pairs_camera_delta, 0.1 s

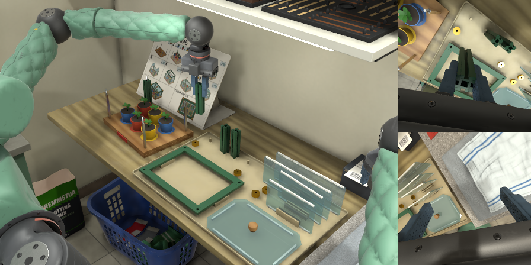R 381 141 899, 15 61 78, 39 68 -62, 110. L 3 -135 1439, 1 84 55, 89 24 -39, 24. Base. Camera 920, 0 -84 -55

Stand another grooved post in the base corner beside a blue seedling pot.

R: position x=+0 y=+0 z=+0 | L: position x=-49 y=-16 z=+21 rotation rx=+0.0 ry=+2.9 rz=+2.3 grip=-23
